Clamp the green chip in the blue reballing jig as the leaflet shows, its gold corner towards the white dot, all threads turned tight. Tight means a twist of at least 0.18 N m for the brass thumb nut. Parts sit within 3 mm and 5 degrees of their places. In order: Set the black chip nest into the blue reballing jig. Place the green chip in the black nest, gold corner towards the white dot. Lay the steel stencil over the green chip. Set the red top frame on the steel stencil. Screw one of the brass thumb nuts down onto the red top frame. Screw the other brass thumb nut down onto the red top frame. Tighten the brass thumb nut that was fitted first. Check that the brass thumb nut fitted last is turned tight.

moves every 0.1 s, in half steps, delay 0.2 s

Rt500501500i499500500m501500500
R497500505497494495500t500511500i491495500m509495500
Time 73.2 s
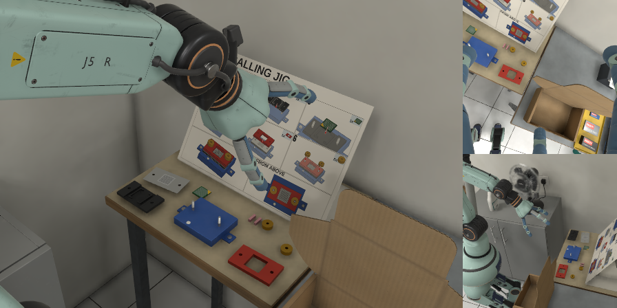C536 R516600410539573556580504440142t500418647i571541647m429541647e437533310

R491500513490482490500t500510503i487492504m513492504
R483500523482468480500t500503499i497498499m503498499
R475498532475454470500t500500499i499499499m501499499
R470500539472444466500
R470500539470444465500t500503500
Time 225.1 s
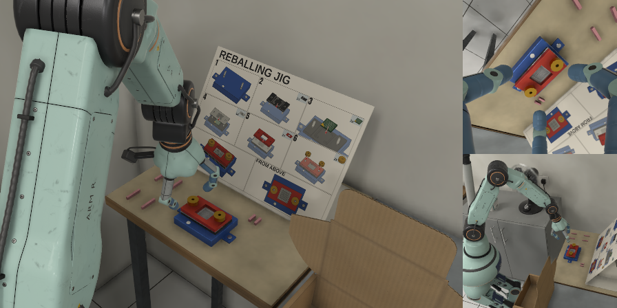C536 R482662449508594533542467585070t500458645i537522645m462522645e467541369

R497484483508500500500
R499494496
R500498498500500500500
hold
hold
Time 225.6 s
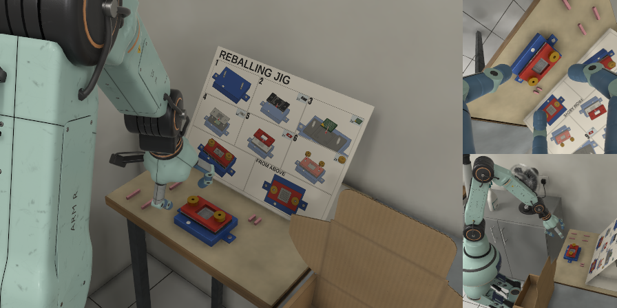C536 R482657445508591541542459581070t500457646i537522645m463522646e465536360

R502500502499492496500t500504495i495497493m505497493
R505500503496482491500t500509492i489494487m511494487
R511500506490458482500t500511488i490494489m510494489
R516500510486432471500t500510492i491495494m509495494
R520500512483416466500t500506495i497498498m502498498
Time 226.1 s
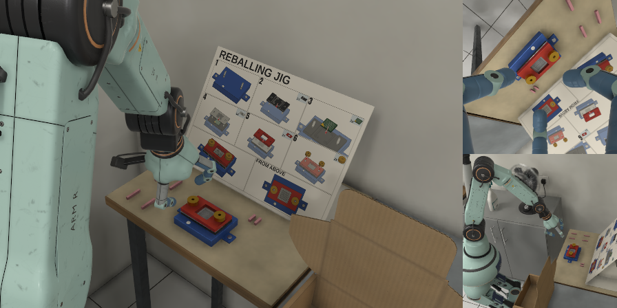C536 R483657445509592539523460589049t500466637i527516634m473516635e465537361

R524500513481406463500t500504498i496497499m504497499
R526500513481402463500t500503499
R524500513481400465500t500495503i497498499m503498499
R523500515480398467500t500501499i492496497m508496497
R523502515480398469500t500503498i498499499m502499499
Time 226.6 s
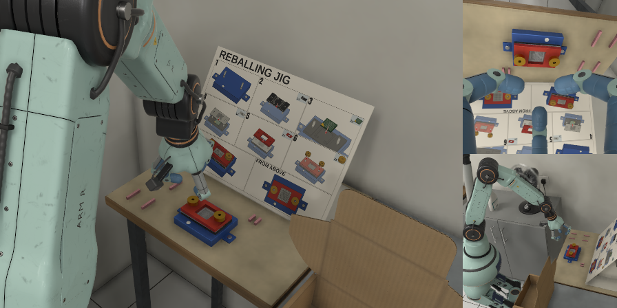C536 R489657449509595531435482574036t500472633i522512632m478512632e468539366

R524512513479398473500t500509496i495498497m505497497
R524526513476398477500t500502500i503502502m497502502
R525546515475396483500
R525562515474396488500
R525572515475396493500
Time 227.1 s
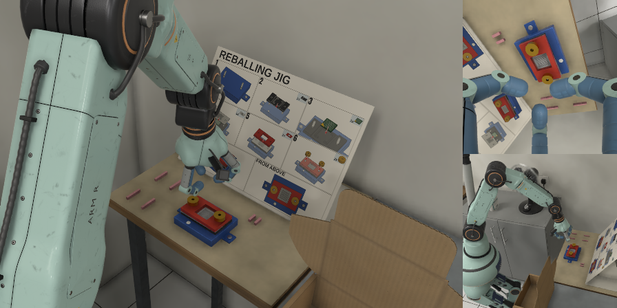C536 R495663452506598518401509486030t500476632i519511632m480511632e472546376

R523572515478400496500
R520568510482418498500
R515560507487442501500
R507542504493468503500
R502522502
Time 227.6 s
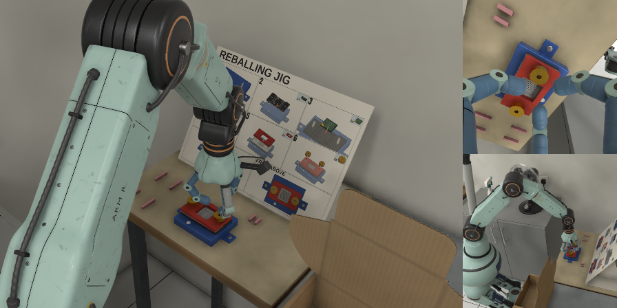C536 R501682455501600501444501417033t500475632i521512633m479512633e480561392

R500506500500498500500
R498502500
hold
R500500500
R500502500
R500510500
R500516500498502500500
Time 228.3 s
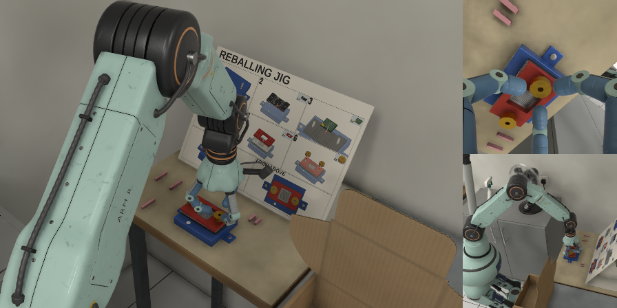C536 R501684455500600500448500414033t500475632i521512633m479512633e480563394

R500516500
R500514500
hold
hold
hold
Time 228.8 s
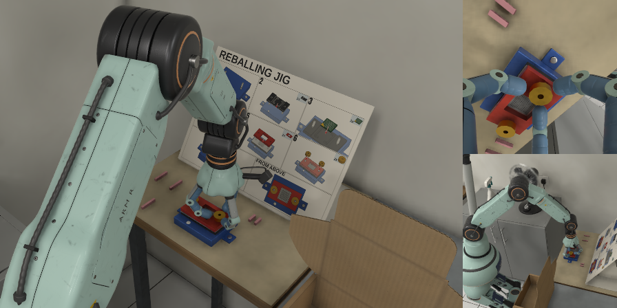C536 R501688455500600499448499415033t500475632i521512633m479512633e481565396

R500502500502500500500t500506500i496497500m504497500
R500504498
R500504498i496497500m505497500
Rt500503501i495498500m505498500
Rt500498501i495498500m501500500
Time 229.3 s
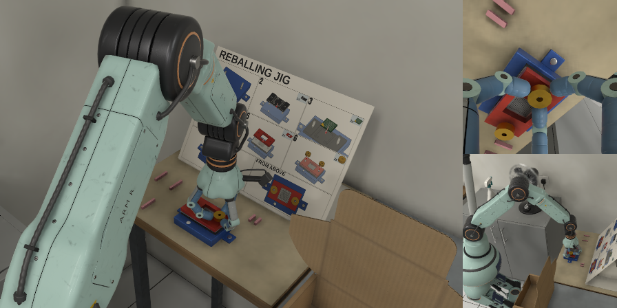C536 R501689455500600500447500415024t500481632i517510633m483510633e481565395

R500500500500508498500t500500499i497499498m503498498
R500500500500544498500t500504496i493496494m508495494
R500500502502582500500
R502500502502598500500t500505497i492496495m509495494
R502498502500602500500t500505497i491495494m509494494
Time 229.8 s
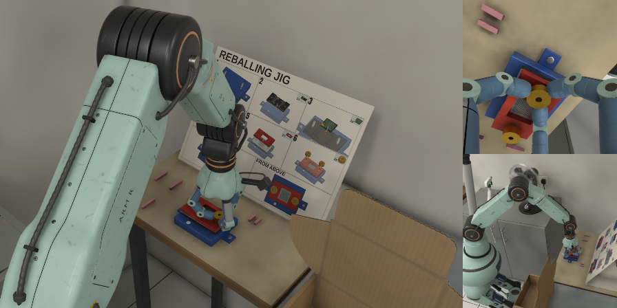C536 R501689455501600500423501436020t500481631i515508632m485509632e481565395

R502498502500602500500t500506497i490495494m510493493
R502498500502602500500t500507496i489494492m511492492
R502498500502602500500i488494492m511491492
R502498500500602502500t500507496
R502498500500602502500
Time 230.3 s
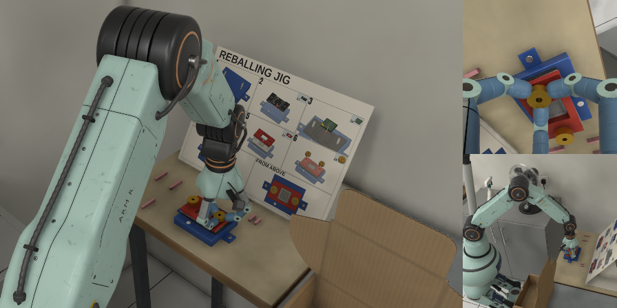C536 R501689455501600501404501528019t500482631i515508631m486510632e481565395

R502498500502604500500
R502498498502604500500
R502498498500602500500
R502498498500602500500
R502498498502600500500
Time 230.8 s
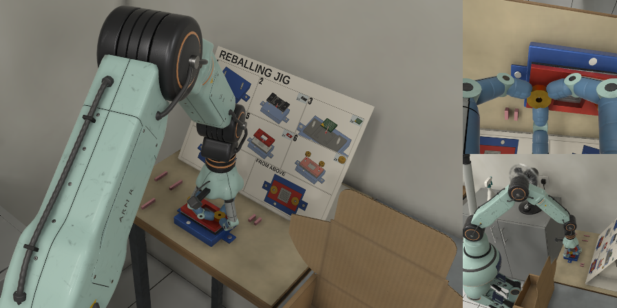C536 R501689455501600500470500596019t500482631i514508631m485509632e481565396

R502498498502602500500
R500498498500604502500
R500498498500602502500
R500498498502602500500
R500498498502602500500
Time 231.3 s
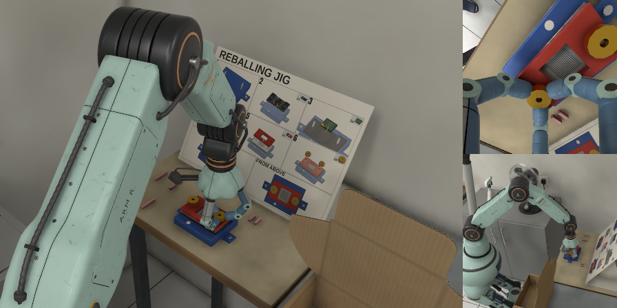C536 R501689455500600500562500578019t500482631i515508631m486509632e481566396

R500498498500602500500
R500498498500604500500
R500498500502602500500
R500498500502600500500
R498498500500602500500
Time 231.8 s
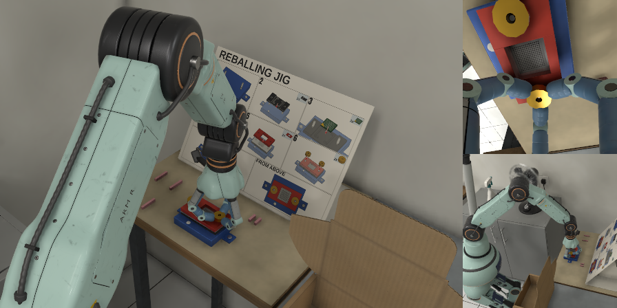C536 R501689455500600500600500492019t500482631i514508631m486509632e481565396

R498498500500604500500
R500498500502604500500
R500498500502602500500
R500498502500602500500
R500498502500602500500
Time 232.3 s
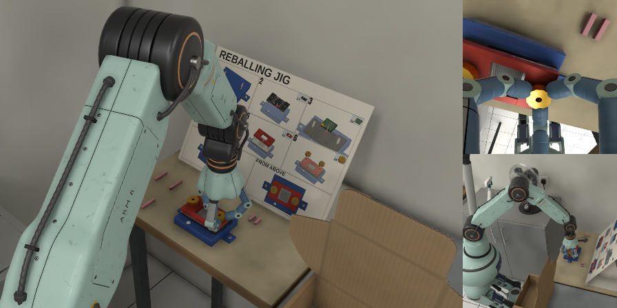C536 R501689455500600501549501413019t500482631i514508631m485509632e481565395

R500496502500596500500
R500498502500558500500
R500498502500520498500
hold
R502498502500500500500
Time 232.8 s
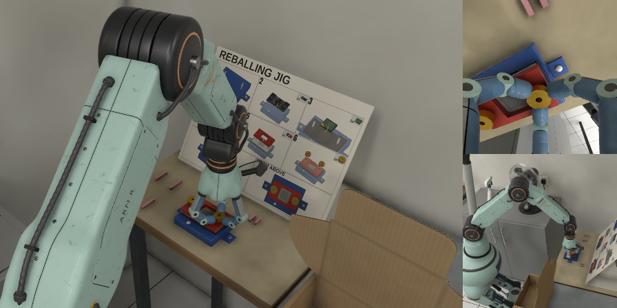C536 R501689455500600500486501401019t500482631i514508631m485509632e481565395

Ri489494493m511491491
Rt500506496i492495495m508493493
Rt500502499i497498499m503497498
Rt500499500i501500500m499500500
R500498502t500497500i503501500m498501500
R500498502500492500500t500495500i504502499m497502500
R500496500500454500500
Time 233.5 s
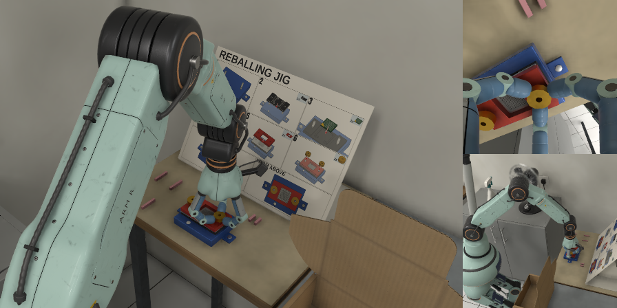C536 R501689455500600501485501401023t500480632i516509633m483510633e481565395

R500494500498412500500t500498500
R500494500498394500500i502501500m498501500
R500496500500392500500i502501501
R500498500500392500500t500500501
R500500500500392500500m499500500
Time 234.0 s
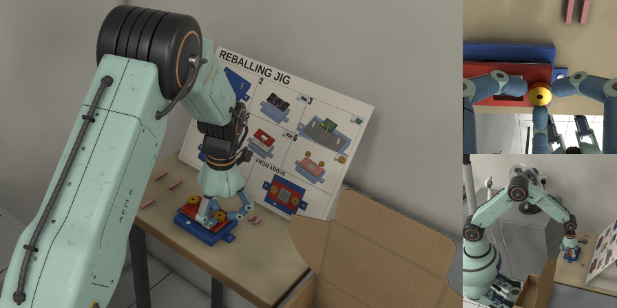C536 R501688455500600500557500418030t500477632i520511632m480512633e481565395

R500502500500392500500
R500504500498392500500
R500506500498392500500
R500506500500402500500
R500504498500438500500
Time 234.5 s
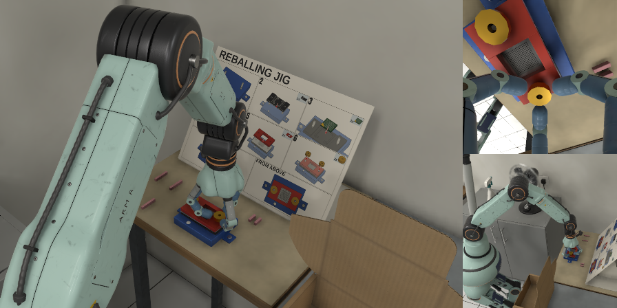C536 R501688455500600500600500507032t500476633i520512632m479512633e481565395

R500502498500480500500
R500500500
R500500500500500500500
Rt500505500i496498500m504497500
R500500502
R499500504498500502500t500505500i496498500m505497500
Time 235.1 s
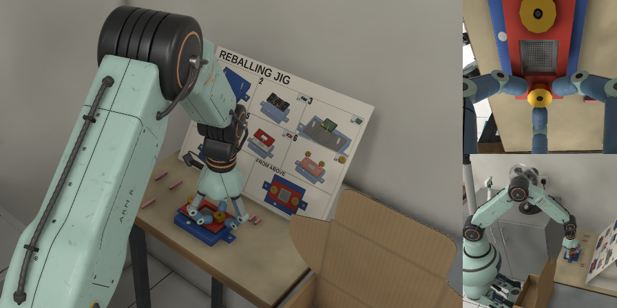C536 R501689455500600501594500534030t500478633i520511632m480511633e481565395

Rt500499500i496498500m505498500
R500500502i496498500m501500500
Ri498499500
R500500502500506500500t500504498i496497497m506497496
R500500500500532500500t500508496i492495494m511494493
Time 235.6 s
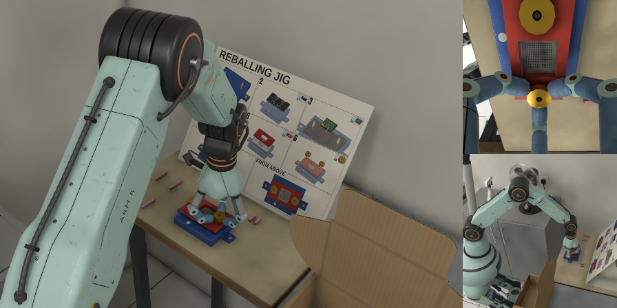C536 R501689455500600500594500534023t500479633i515509633m483509634e481566396

R500500500500558500500t500505497i495497496m508496495
R500500502500570498500t500504498i493497496m508495495
R500498502500572498500t500505497i492497495m509494494
R500498502500572500500t500506497i490497494m510493493
R500498502500568500500t500507496i489496493m512492492
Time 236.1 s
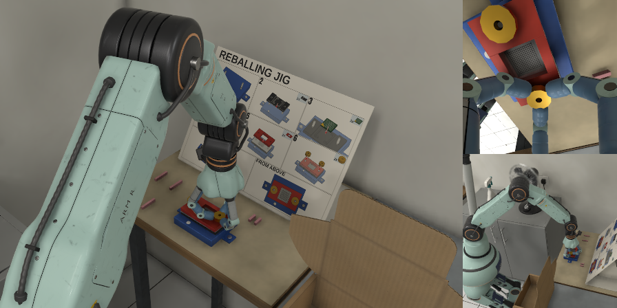C536 R501689455500600499599500484020t500482632i515507632m484510633e481566396

R498498502502542500500t500508496i488496492m513491491
R498498502502514500500t500508495i487495491m513491490
Rm513490490
hold
R500498500500504498500t500507496i487496492
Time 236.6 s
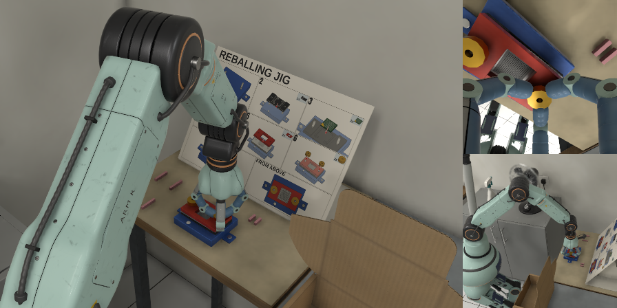C536 R501689455499600500588501453019t500483631i514507632m485510632e481566396

R500498500500534498500
R498498500500566500500t500505497i489497494m512491492
R498498500500578500500t500504497i490498494m510492493
R498498502500576500500t500505497i489497493m512491492
R498498502500548500500t500507496i487496492m513491491
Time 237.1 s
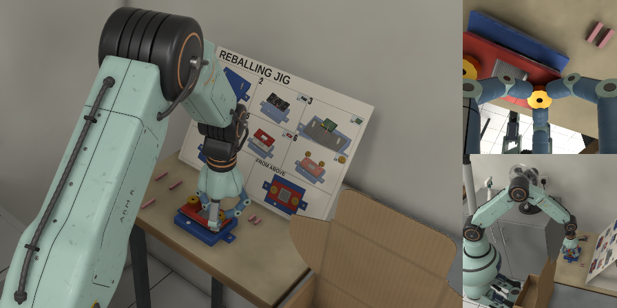C536 R501689455500600500562500421019t500482632i514508632m484510633e481566396

Ri487495491m513490490
R498498502500502500500
hold
Ri486496491
hold
hold
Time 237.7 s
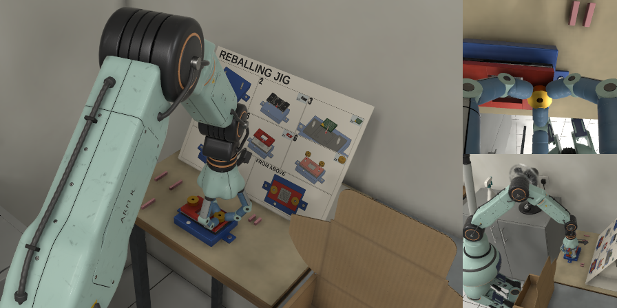C536 R501689455500600500543500410019t500483631i514508632m484510633e481566396

hold
R498498502500532500500
R498498502500566500500
R498498502500576498500
R498498502500572498500
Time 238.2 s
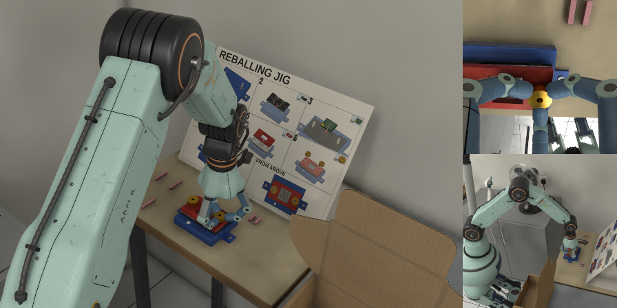C536 R501689455499600500527500404019t500483631i514508632m484510633e481566396

R498498502500546500500
hold
hold
hold
R500500500500500500500
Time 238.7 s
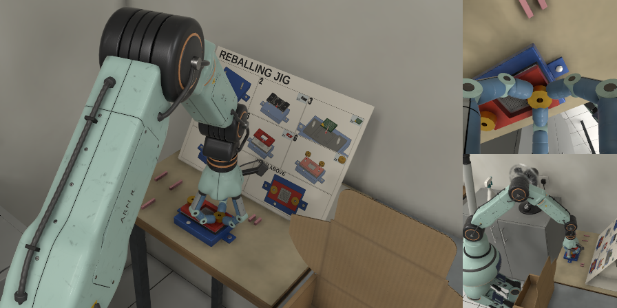C536 R501689455500600500485500401019t500483631i514508632m484510632e481566396

hold
hold
Ri486497492m514490490
R500500500500500500500
hold
hold
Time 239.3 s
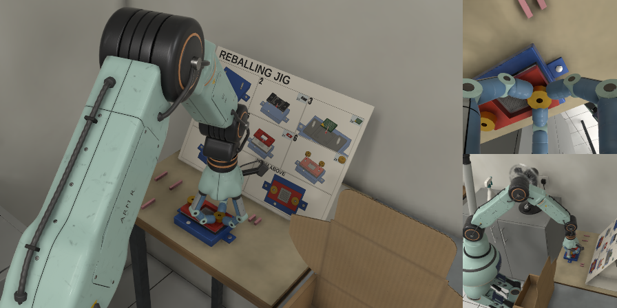C536 R502689455499600500485500401019t500483631i514509632m484509632e481566396

hold
R498498502t500505497i491497494m510493493
R497498504t500501499i497499498m503498498
R497498504t500499500i501501500m499500500
R498498502500492498500t500497500i502502500m497501500
R498496502500454498500t500495500i504503500m496502500
R498494502500412500500t500494500i505503499m496502499
R500494500500394502500t500497501i505502500m498501500
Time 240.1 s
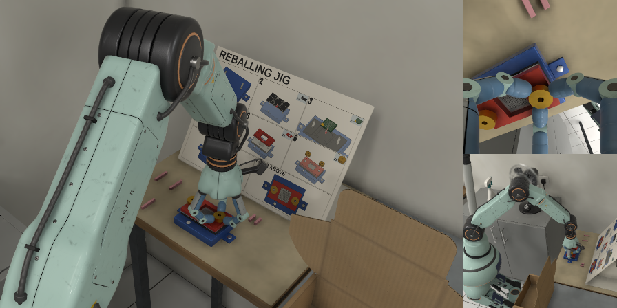C536 R501689456500600500500500400026t500479632i517511632m481511633e481565396

R500496498500394500500i502500500
R500498500500394500500
R500500500498394500500
R500502500500392500500
R500504500500392500500
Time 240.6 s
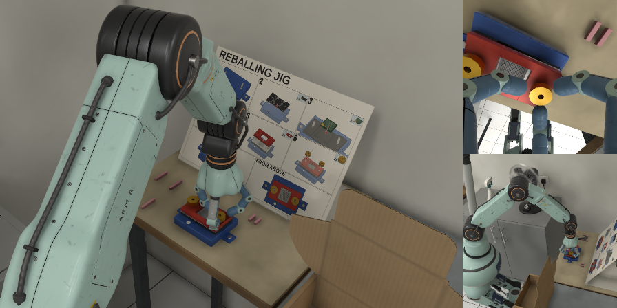C536 R501688455500600500585500447032t500476633i521512632m479512633e481565395

R500504500500394500500
R500506500500400502500
R500504500500438502500
R500502500500478500500
hold
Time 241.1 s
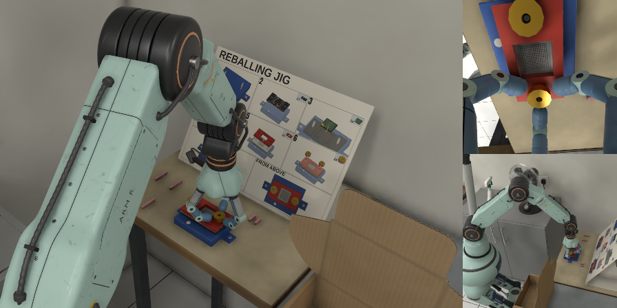C536 R501689455499600500595501532032t500476633i521512632m479512633e481566396

R500500500
Rt500506500i496498501m504497500
hold
R502500498i496498500m505497500
Rt500501500i495497500m502499500
Rt500498500i495497500m500500499
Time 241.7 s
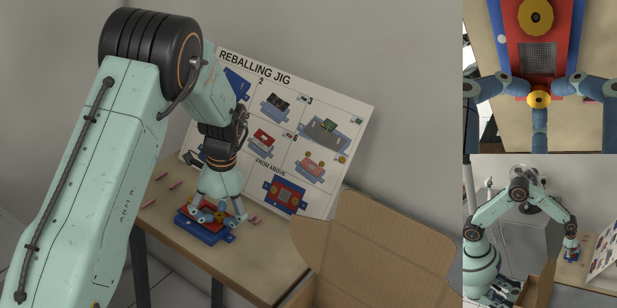C536 R501689455500600500594500533024t500481633i518510633m482510633e481566396

Rt500500499i500500499m501499499
R500502500500506500500t500504497i496497496m507496496
R500502500500532500500t500508496i492495494m511494494
R500500500500558500500i491495494
R500500500500570500500
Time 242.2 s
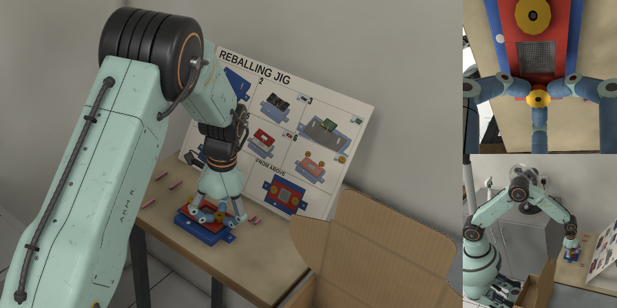C536 R501689455500600500597500523020t500481632i515508632m485509632e481566396

R500500500500574498500t500507496m508493494
R500498500500574498500t500508495i490495493m509492493
R498498502500568500500t500509495i489494492m511491492
R500500502500540500500i488494492
R500498502500514500500
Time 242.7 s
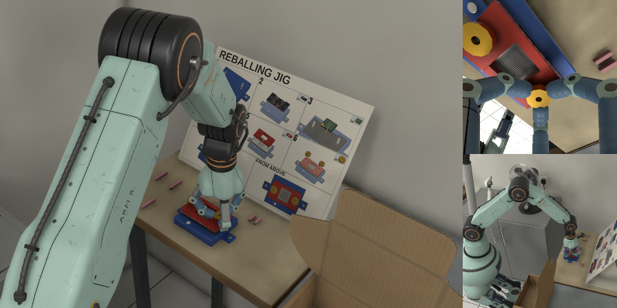C536 R501689455500600500590500457019t500482632i514508632m485510632e481566396

Rm511490492
hold
R500498502500504500500
R498498502500534500500
R498500502500564500500
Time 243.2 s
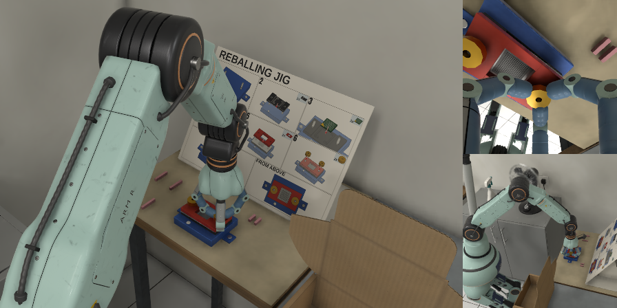C536 R501689455500600499587500450019t500482632i514509631m485509632e481566396

R500498502500580498500
R500498502500576498500
R498500502502548500500
hold
R500498502500502500500
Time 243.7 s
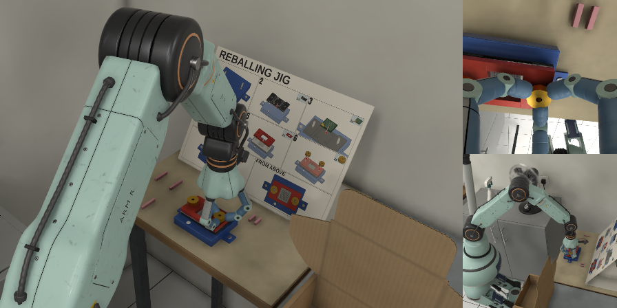C536 R501689455500600500544500410019t500482632i514509632m485509632e481566396

hold
R500498502500506498500
R500498502500532498500
R500498502500562500500i489493492m511489491
R500500502500576500500
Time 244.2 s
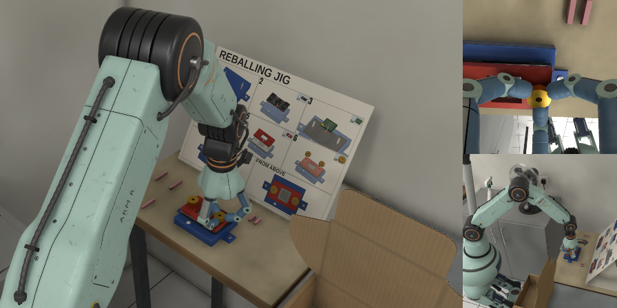C536 R501689455500600500533500406019t500482632i514509632m485509632e481566396

R499500504500572500500
R502498502500544500500i487496492m508485491
R502498502500516500500
Ri485499492
hold
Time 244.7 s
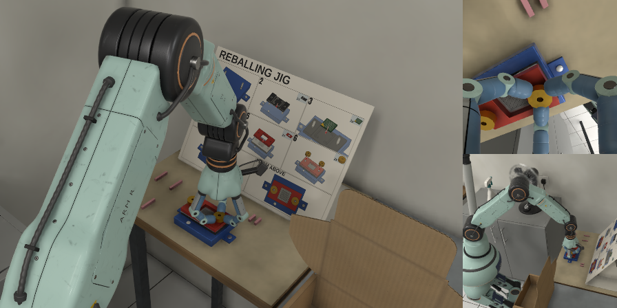C536 R501689455500600500485500401019t500483632i516504631m485509632e481566396

Rt500506496i489499494m509492493
Rt500502499i496500498m503497498
Rt500499500i501500500m499500500
Rt500496500i503501500m498501500
R500500500500492500500t500495500i504502500m496501500
R500498500500454500500t500495500i504505500m496501499
R500494500500414500500i502505501m496501500
R500494500500396500500i501504500m498501500
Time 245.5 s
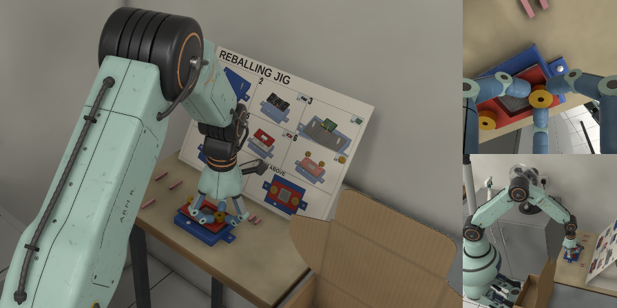C536 R501689455500600500492500400027t500478632i520506632m482511633e481566396

R500496500498392500500i500503500
R500498500498392500500
R498500500500394500500
R500502498500394502500
R500504498500394502500
